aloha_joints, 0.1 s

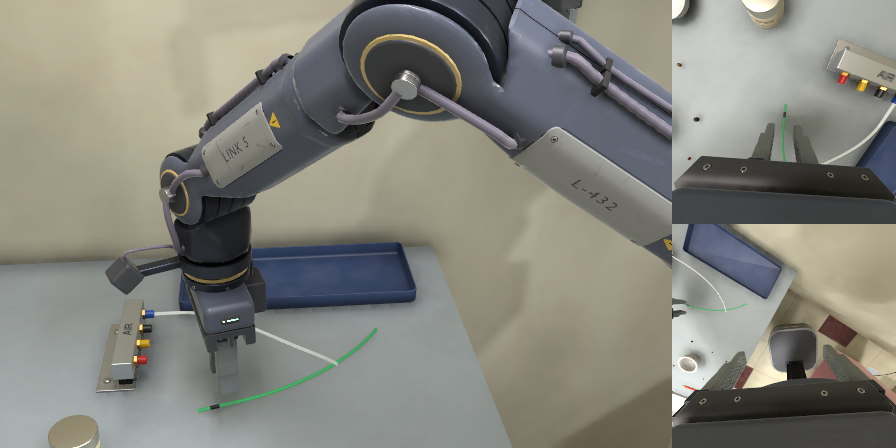R joints -36 39 8 73 -20 83 48, 442 59 313, 0 0 -100, 0 -100 0, 110. L joints 30 46 10 79 -34 51 -114, 518 408 48, 0 0 -100, 93 -37 0, 26. Torso joints 538. Camera -29 744 594, 64 -58 -50, -66 -75 1
[0.519, 0.808, 0.178, 1.387, -0.594, 0.898, -1.990, 0.24, -0.628, 0.686, 0.146, 1.277, -0.349, 1.441, 0.842, 1.00, 0.538]

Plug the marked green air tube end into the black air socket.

[0.521, 0.814, 0.176, 1.386, -0.596, 0.892, -1.990, 0.24, -0.628, 0.686, 0.146, 1.277, -0.349, 1.441, 0.842, 1.00, 0.538]
